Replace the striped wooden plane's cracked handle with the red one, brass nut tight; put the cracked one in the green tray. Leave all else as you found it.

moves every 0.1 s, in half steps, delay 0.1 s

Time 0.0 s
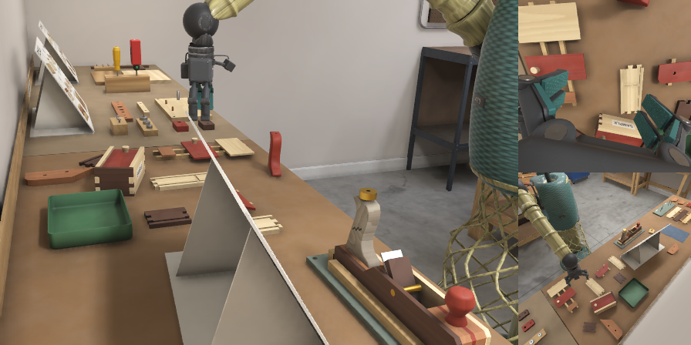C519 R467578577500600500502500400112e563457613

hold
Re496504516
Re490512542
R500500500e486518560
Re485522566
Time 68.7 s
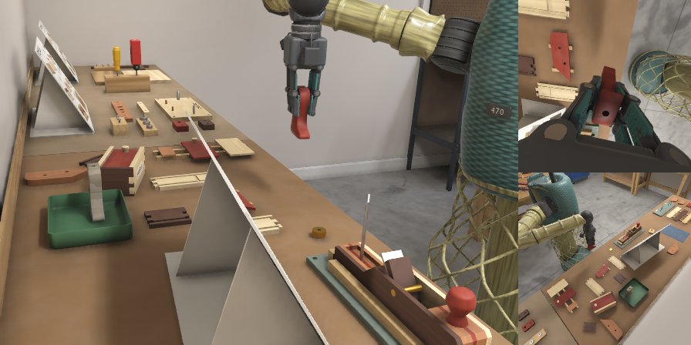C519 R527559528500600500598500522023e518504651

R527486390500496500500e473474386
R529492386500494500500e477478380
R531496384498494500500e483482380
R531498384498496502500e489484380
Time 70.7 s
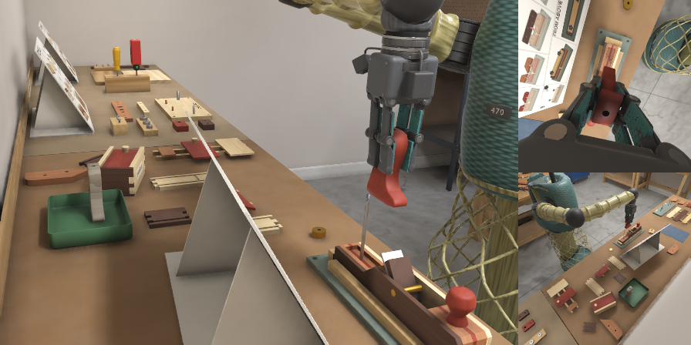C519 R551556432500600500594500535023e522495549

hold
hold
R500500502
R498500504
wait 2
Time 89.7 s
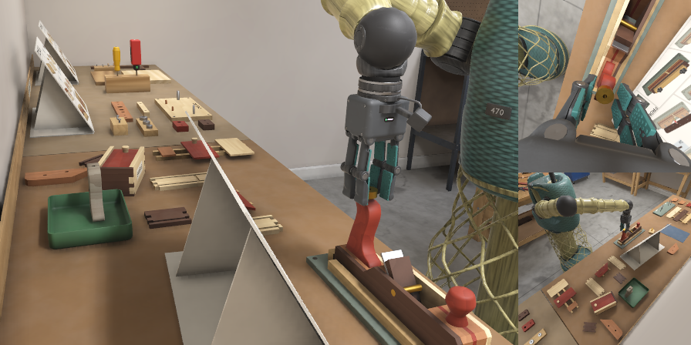C519 R547573444500600500412500453038e527476555

R500500500500398500500e478540508
R500500500500392500500
R500500500500392500500e482538506
R500498500500392500500
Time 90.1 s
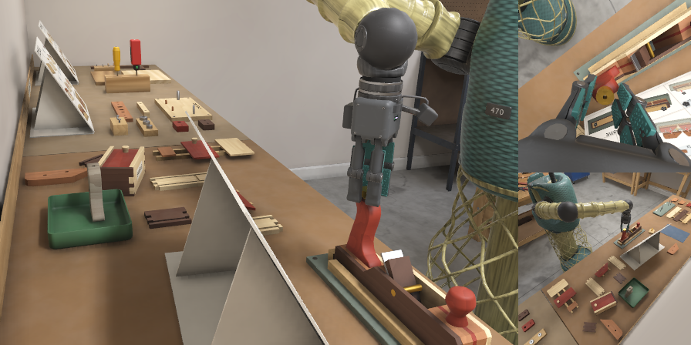C519 R547573444500600500461500408038e523483557

R500500500500394500500e484536506
R502500500500396500500
R502500500500398500500e488530504
R500498500500398500500
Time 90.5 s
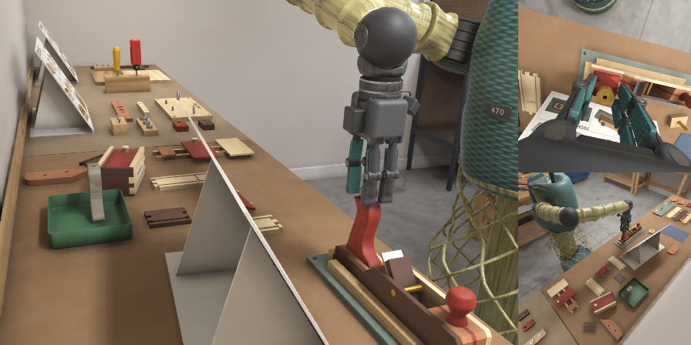C519 R547573444500600500539500408038e520490558

R500500500500398500500e490528502
R500500498500398500500e490530502
R502502500500398500500e492528500
R502500500500396500500e494522500
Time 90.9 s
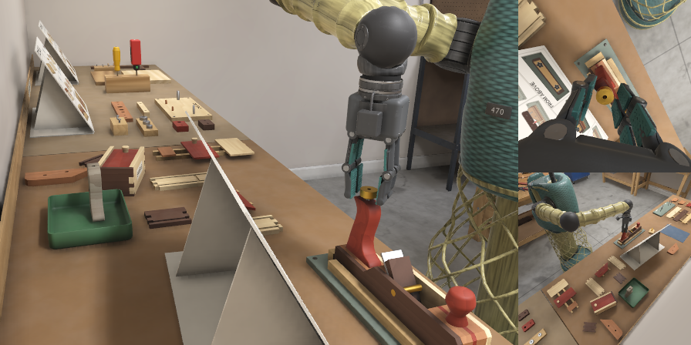C519 R547573444500600500592500460038e518497559

R502500500500396500500e494522500
R500498498500398500500e494522502
R500500500500398500500e494522502
R500500500500398500500e494522502
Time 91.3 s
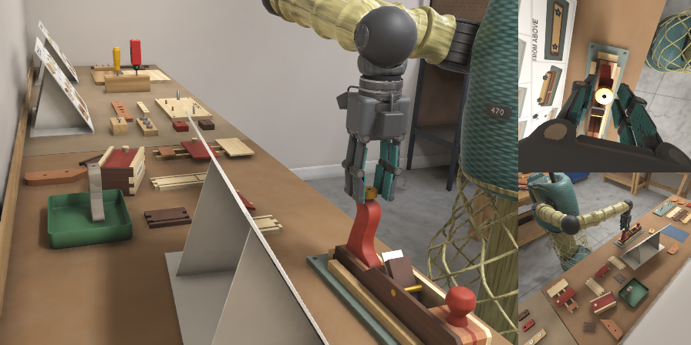C519 R547572444500600500594500535038e516501559

R502498500500396500500e494522502
R502500500500396500500
R500500500500398500500e496516502
R500500500500398500500e496520500
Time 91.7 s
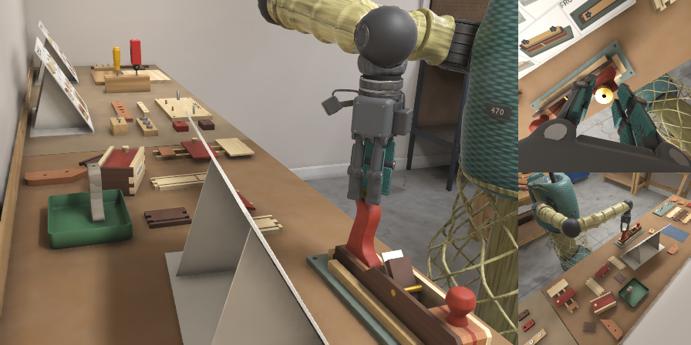C519 R547572444500600500542500591038e515506559

R500500500500396500500e496520500
R500500500500398500500e496518502
R500500500500398500500
R500498500498398500500e498512500
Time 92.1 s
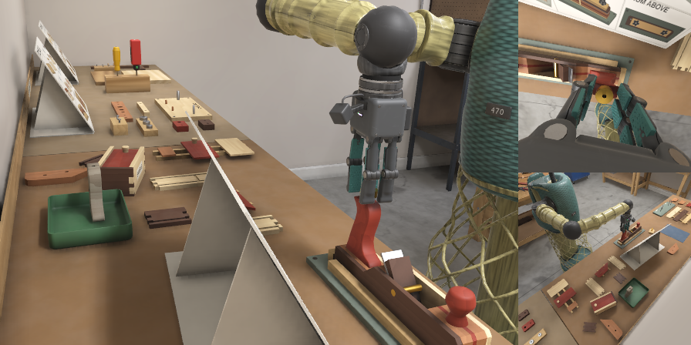C519 R547572444500600500468500595038e514510559

R502498500498396500500e496520502
R502500500500398500500e498518498
R500500500500420500475
R500500498500462500500
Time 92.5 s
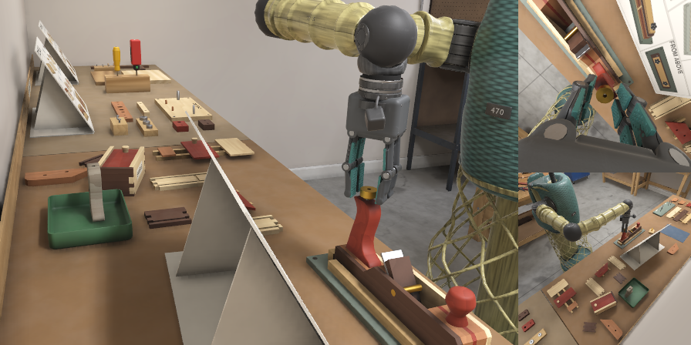C519 R547572444500600500411500546038e514513559

R500498500500490500500
hold
hold
R502500500
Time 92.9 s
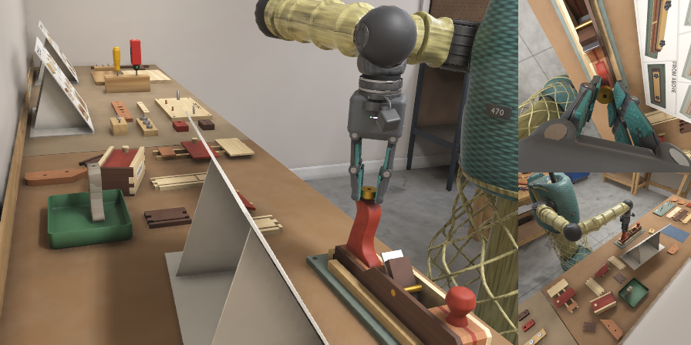C519 R547572444500600500404500529023e514513559

R502500500500524500500e500502498
R502500500500564500500e500498500
R500500500500592500500e502490498
R500500500500602500500e502488500
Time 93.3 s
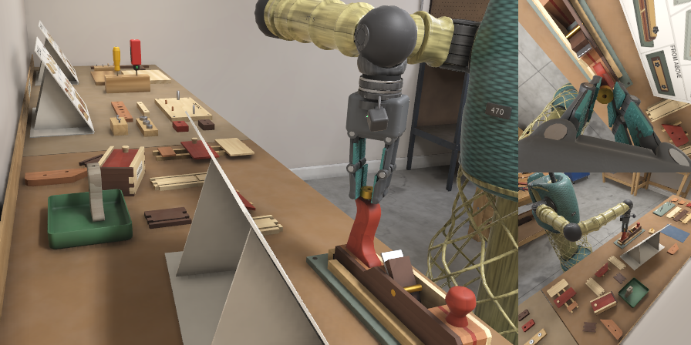C519 R547572444500600500418500557023e514513559

R500500500500604500500
R500500500500604500500e504482498
R500500500500602500500e502486502
R500500500500604500500e502486502
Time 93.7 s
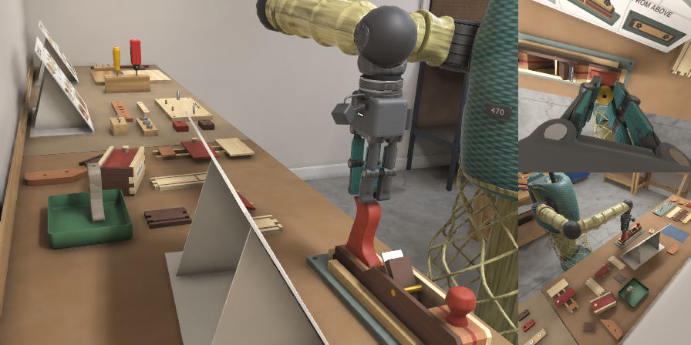C519 R547572444500600500480500598023e514509559

R500500500500604500500e504482498
R500500500500602500500e504482500
R500500500500602500500e504482500
R500500500500602500500e504482500
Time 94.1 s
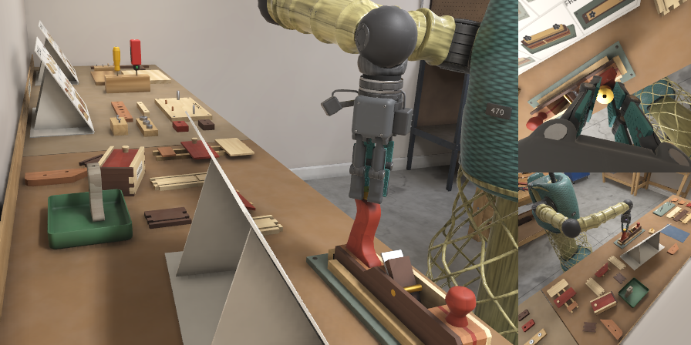C519 R547572444500600500554500584023e515506559

R500500500500604500500e504482500
R500500500500604500500
R500500500500602500500e506476500
R500500502500604500500e506480498
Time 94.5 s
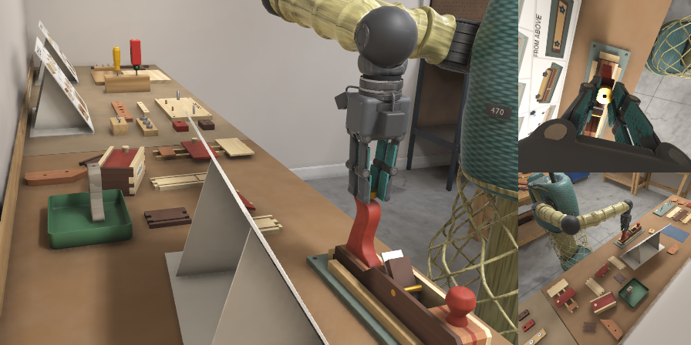C519 R547572443500600500597500522023e516501559

R500500502500604500500e506480500
R502500500500602500500
R502500500500602500500e508474498
R500500502500602500500e506478500
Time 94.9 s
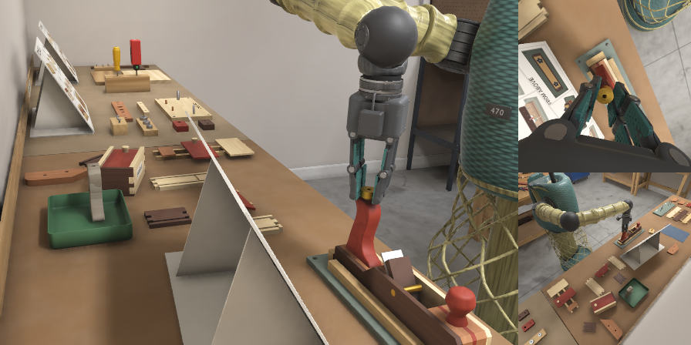C519 R547572444500600500586500449023e518496558

R500500500500604500500e508478498
R500500500500604500500
R502500500500604500500e512470498
R502500500500606500500e512472498
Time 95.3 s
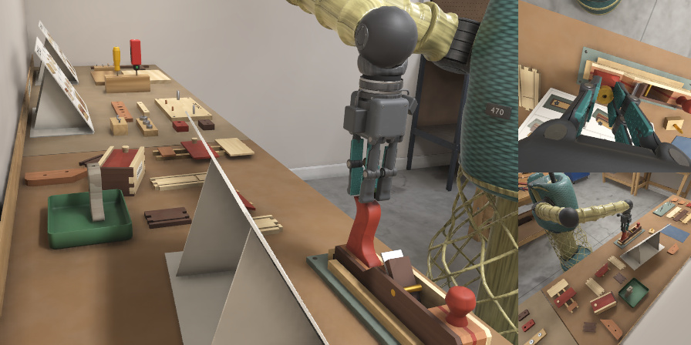C519 R547572444500600500525500403023e520490558

R500500500500608500500e514468496
R500500500500608500500e516464496
R502500500500608500500e516464496
R502500500500608500500e518464494
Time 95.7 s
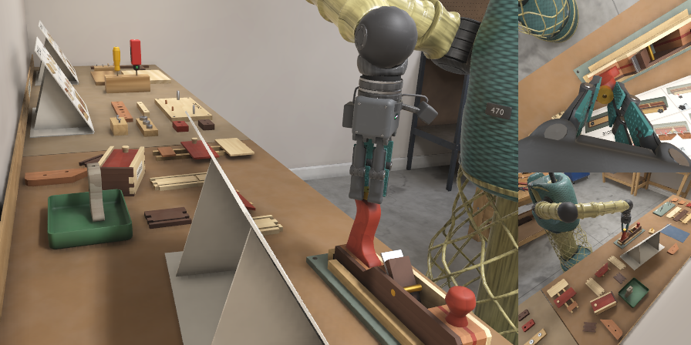C519 R547572444500600500448500414023e523483557

R500500500500594500500
R500500500500554500500e510484496
hold
R500500500500502500500
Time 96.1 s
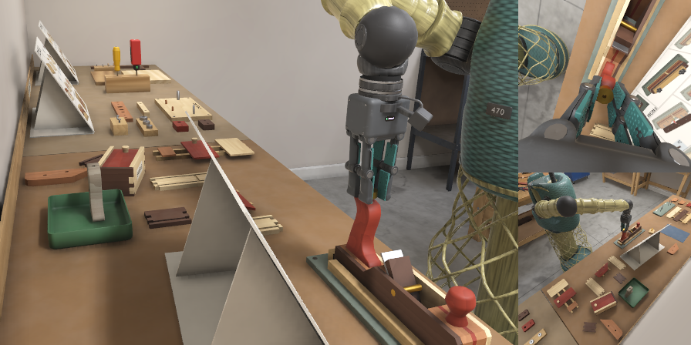C519 R547572444500600500411500454023e526477556

hold
hold
R500500500500500500515
hold
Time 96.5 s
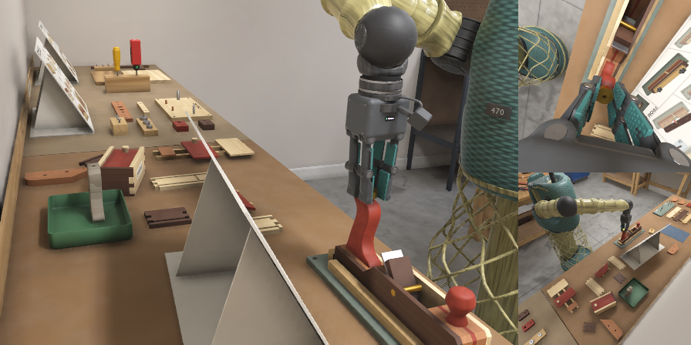C519 R547572444500600500411500454023e526477556

hold
hold
R502500500500486500500
R502500500500446500500e490518504
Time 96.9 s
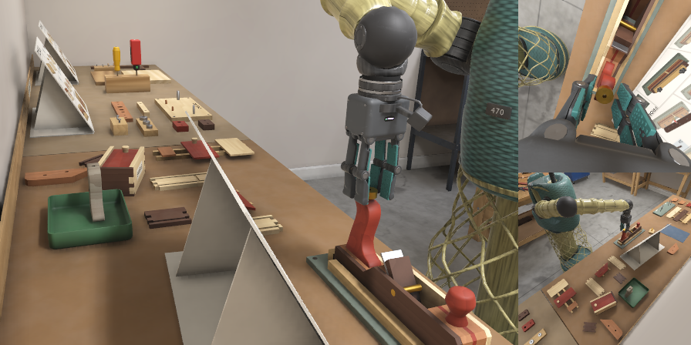C519 R547572444500600500412500453038e526477556

R500500500500410500500e482532506
R500500500500396500500e480538508
R500500500500392500500e482536506
R500500500500392500500e484534506
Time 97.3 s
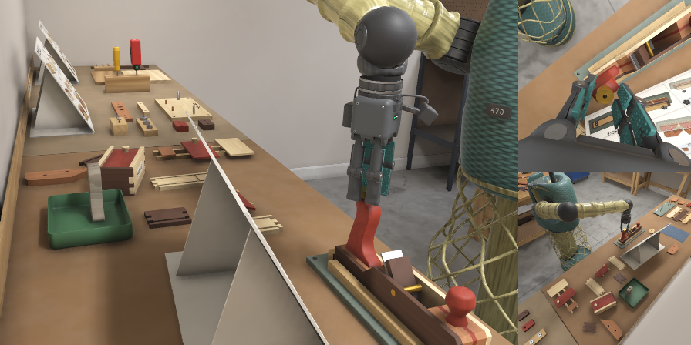C519 R547572444500600500458500409038e523483557

R502498498500392500500e486532504
R500500500500394500500e486534504
R500500500500396500500
R500500500500398500500e490526504
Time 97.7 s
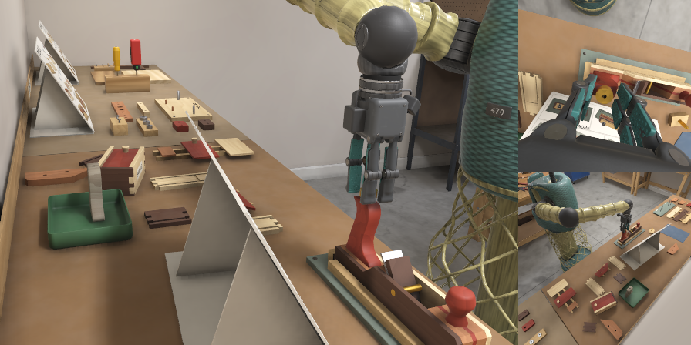C519 R547572444500600500537500407038e520490558

R502500500500398500500e490530502
R500500500500396500500e490530502
R500500500500398500500e492526500
R502500500500398500500e492524502
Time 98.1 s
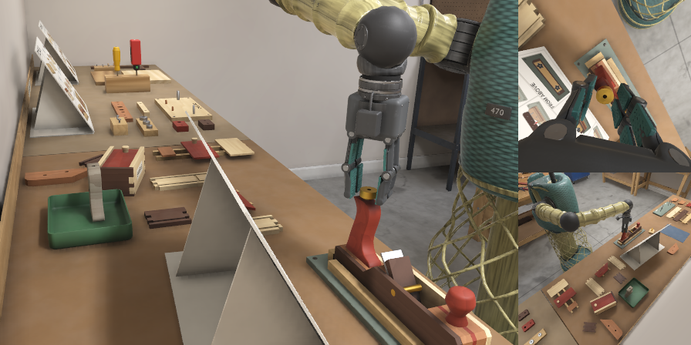C519 R547572444500600500591500459038e518496559

R502500500500398500500e492526502
R502500498500396500500
R500500500500396500500e494522502
R502500500500396500500
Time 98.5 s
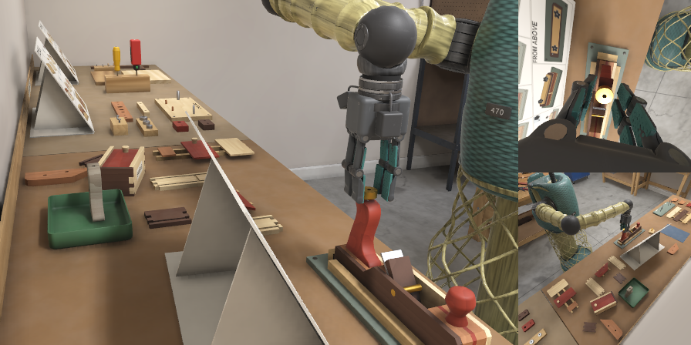C519 R547572444500600500594500534038e516501559

R500500500500398500500e494522502
R500498500500398500500e494524502
R500500500500396500500
R500500500498396500500e496516502
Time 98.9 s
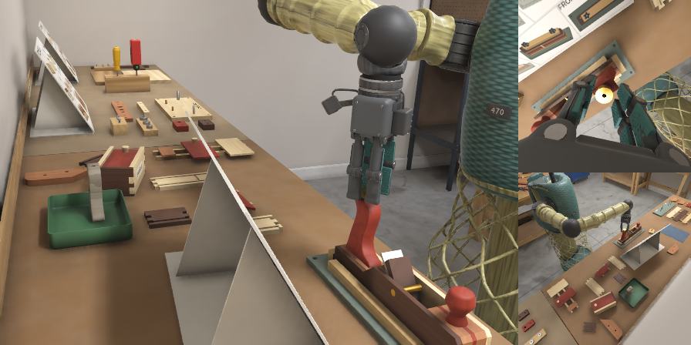C519 R547572444500600500545500590038e515506559

R502498500498398500500e496520500
R502500500500398500500e496520500
R500500500500398502500e498514498
R500500498500398500500e498514498
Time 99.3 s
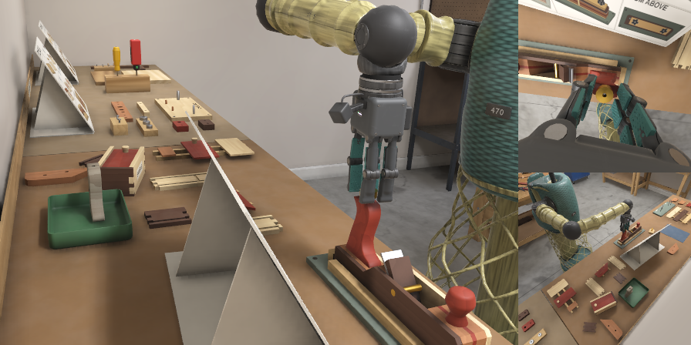C519 R547572444500600500470500595038e514509559

R500500500500396500500e498516498
R500500500500398500500e498514500
R500500500500402500475e498514500
R502498500500436500500
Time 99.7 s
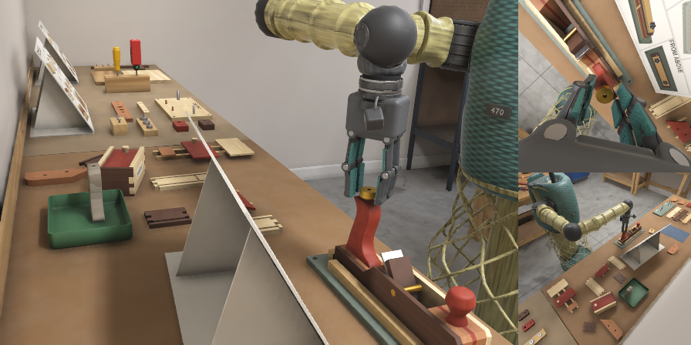C519 R547572444500600500412500548038e514512559

hold
R500500500
R500500500500504500500
R500500500500538500500e500498500
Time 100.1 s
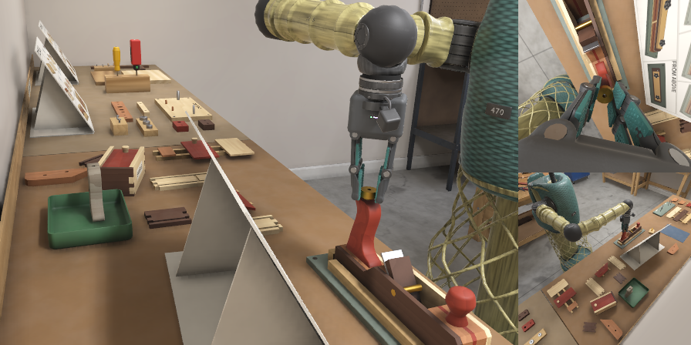C519 R547572444500600500405500530023e514513559

R500500500500578500500e502490498
R500500500500600500500e502486500
R500500500500602502500e502486502
R500500500500602500500e502486502
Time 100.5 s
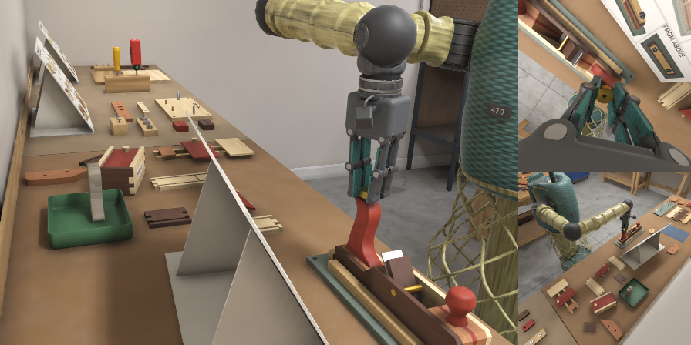C519 R547572444500600500436500577023e514512559

R500500500500604500500e504482498
R500500500500604500500e504480498
R500500500500602500500e504482498
R500500500500604500500e504486496
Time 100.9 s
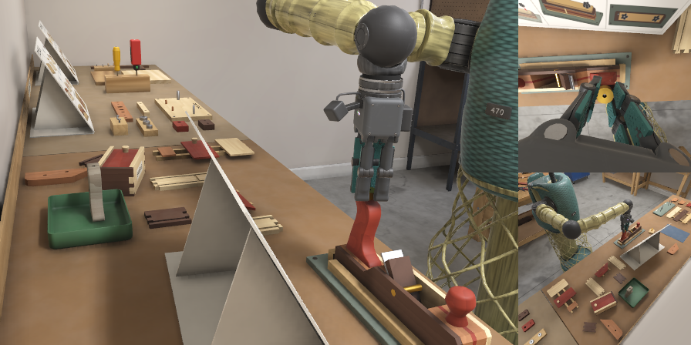C519 R547572444500600500508500600023e515508559

R500500500500604500500e504484498
R500500500500604500500e504484498
R500500500500602500500
R500500500500602500500e506478498
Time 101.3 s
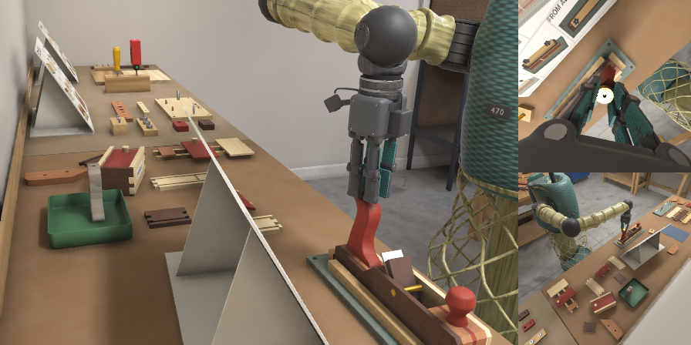C519 R547572444500600500575500566023e515505559

R500500500500604500500e506482496
R500500500500602500500e506480498
R500500500500602500500e506478498
R500500500500602500500
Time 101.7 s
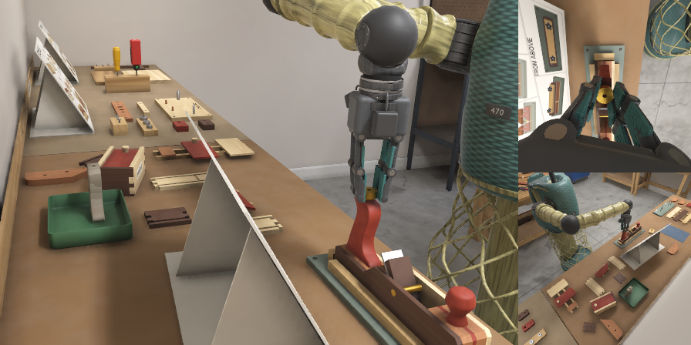C519 R547572444500600500600500495023e517500559

R500500500500602500500e508476498
R500500500500604500500e506482500
R500500500500604500500
R500500500500602500500e510472498
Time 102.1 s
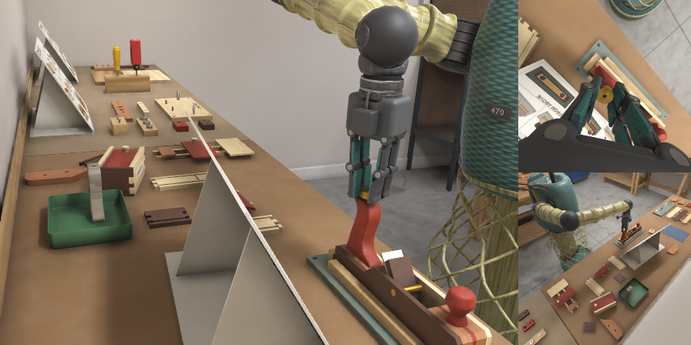C519 R547572444500600500569500427023e518495558

R500500500500602500500e508478498
R500500500500604500500
R500500500500608500500e514466496
R500500500500608500500e512472498
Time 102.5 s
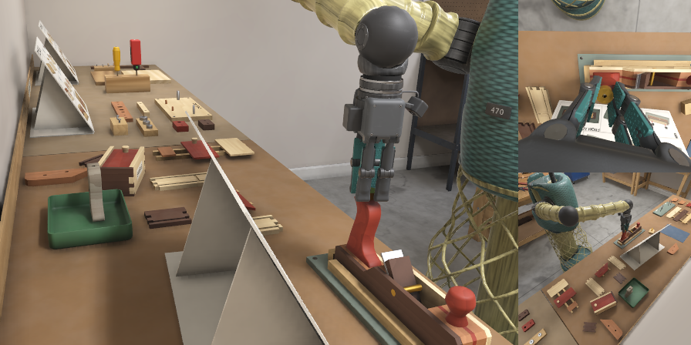C519 R547572444500600500498500400023e521488557

R500500500500608500500e514470496
R500500500500608500500e518464496
R500500500500608500500e520462494
R500500500500580500500
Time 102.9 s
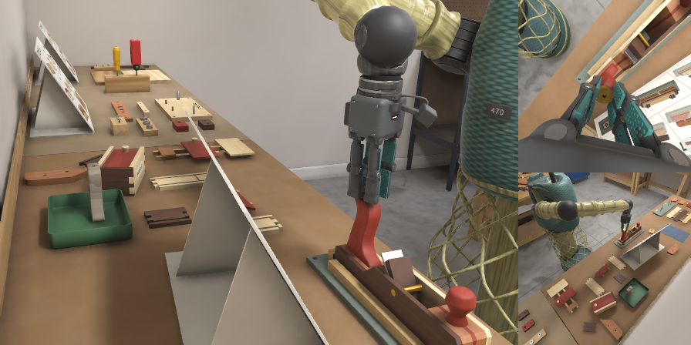C519 R547572444500600500427500432023e524481556

R500500500500536500500
hold
R500500500500502500500
hold
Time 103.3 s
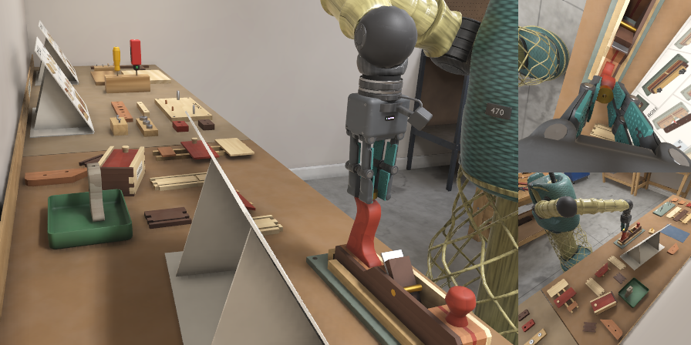C519 R547572444500600500411500453023e526477556

R500500500500500502515
hold
hold
hold
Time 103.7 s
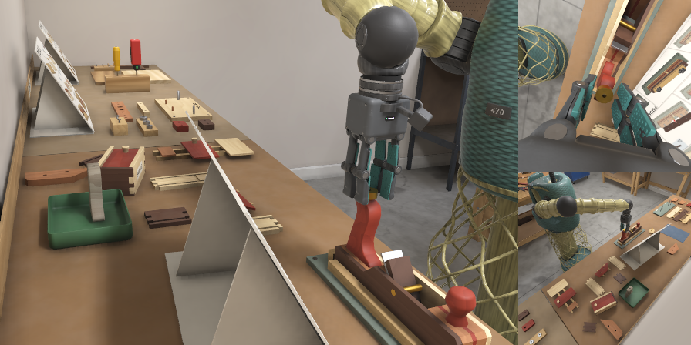C519 R547572444500600500411500454038e527477556

hold
R502500500500472500500e490518504
R502500500500428500500
R500500500500402498500e480536508
R500500500500394500500e480538506
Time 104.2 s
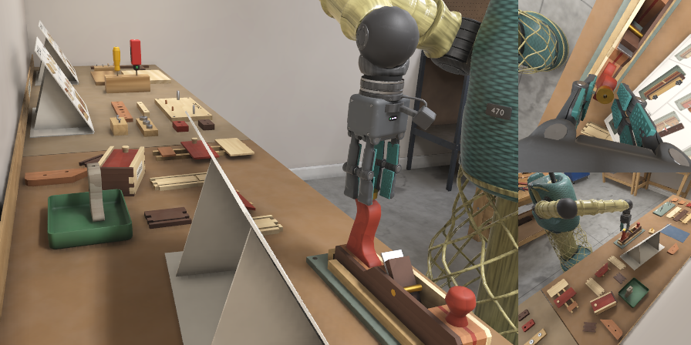C519 R547572444500600500426500433038e525480556

R500502500500392500500e480540506
R500500500500392500500e484536504
R500500500500394500500e486534504
R502500500500394500500e488532502
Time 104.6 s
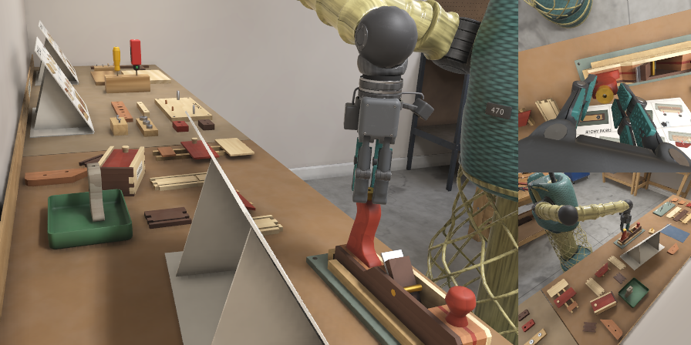C519 R547572444500600500496500400038e521488558

R500500500500396500500e490528502
R500500500500398500500e490526504
R500500500500398500500e492524500
R500500500500398502500e492526500
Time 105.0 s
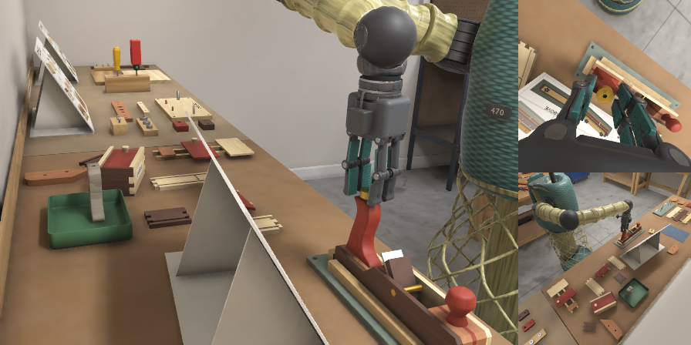C519 R547572444500600500568500426038e518494559

R502500498500398500500
R502500500500398500500e494524498
R502500500500398500500e492526502
R500500500500396500500e494524500
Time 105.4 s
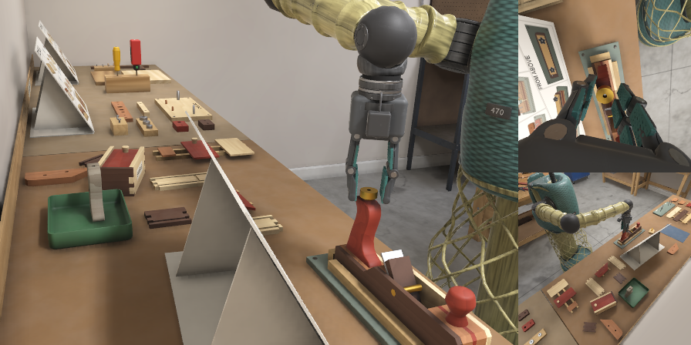C519 R547572444500600500600500493038e517499559

R500500500500396500500e494522502
R502500500500396500500e494522502
R500500500500398500500e496518500
R500500500500398500500e496518500
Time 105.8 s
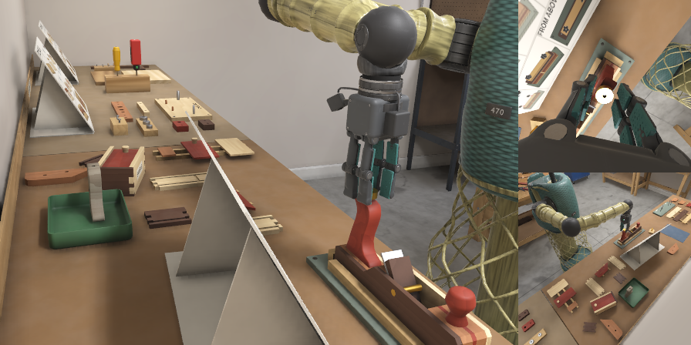C519 R547572444500600500576500565038e515504559

R500500500500396500500e496518500
R500500500500398500500e496518502
R502500500500398500500e496520502
R502500500500398500500
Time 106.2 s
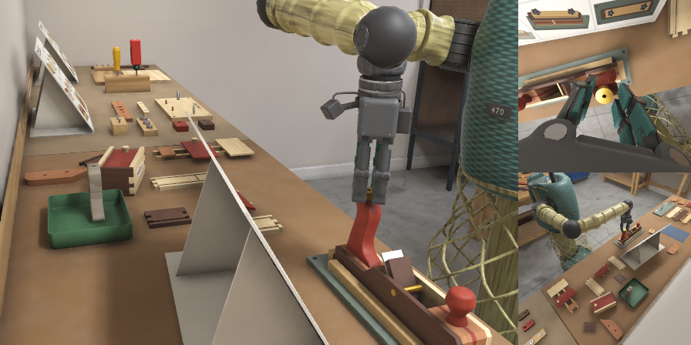C519 R547572444500600500509500600038e515508559

R500500498500396500500e498512500
R500498498498398500500e496520502
R500500500500398500500
R500500502500398500500e498512500
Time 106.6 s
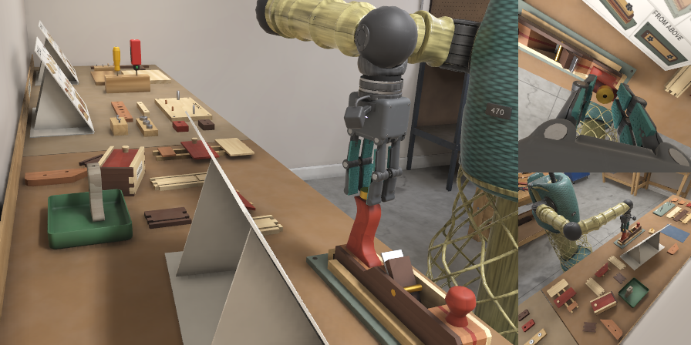C519 R547572443500600500438500578038e514512559

R502500500500414500475
R502500500500452500500
Re500504498
hold
